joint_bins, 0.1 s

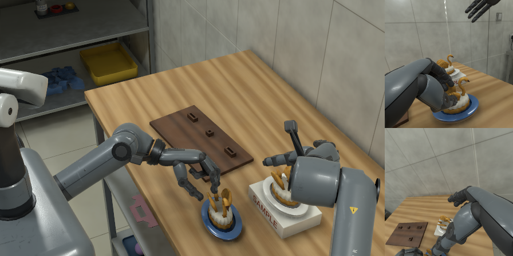R joints 51 66 -28 106 -95 54 -108, 571 -52 311, 2 81 -59, 99 -10 -11, 96, tips 17 -13 122, 29 106 124, 6 107 125, -18 107 121. L joints -10 22 -2 135 53 -59 10, 492 142 93, 17 -64 -75, -90 20 -38, 20, tips 17 -28 123, 25 -65 125, 6 -64 125, -13 -40 65. Torso joints 627. Base. Camera -28 -659 1029, 41 67 -62, 86 -52 0

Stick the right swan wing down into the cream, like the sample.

128 128 128 128 128 128 128 255 128 128 128 128 128 128 128 128 128 128 128 128 132 132 135 130 134 123 132 52 128 128 128 128 128 128 128 128 128 128 128 128 128 128 128 128
